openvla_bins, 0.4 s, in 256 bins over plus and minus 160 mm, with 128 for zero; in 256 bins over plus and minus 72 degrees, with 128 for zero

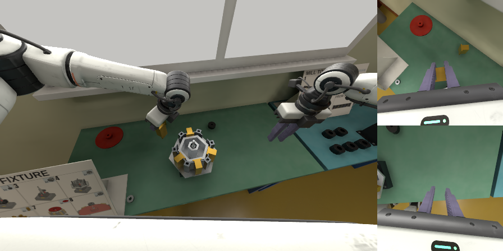R 351 49 504, 0 62 79, 100 1 -1, 31. L -137 -2 523, -43 35 83, 50 -67 54, 24. Base. Head 1 52. Camera 605, 0 -62 -79

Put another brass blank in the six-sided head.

128 128 128 128 128 128 61 171 142 94 130 117 115 0 128 128 128 128 128
